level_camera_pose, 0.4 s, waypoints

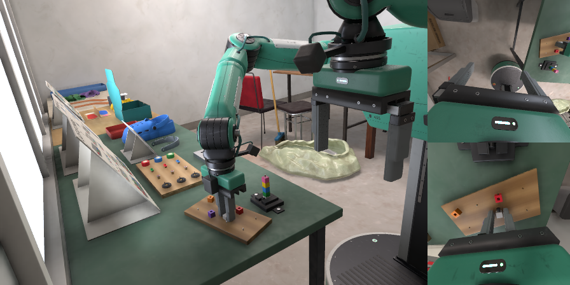R -16 417 618, 0 100 0, 60 0 -80, 22. L 173 179 376, 0 100 0, -41 0 91, 110. Camera 443, -4 35 94, 99 11 0
R496604405500600500560500420022 L543545344500600500459500591110

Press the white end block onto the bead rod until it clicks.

R496604405500600500560500420000
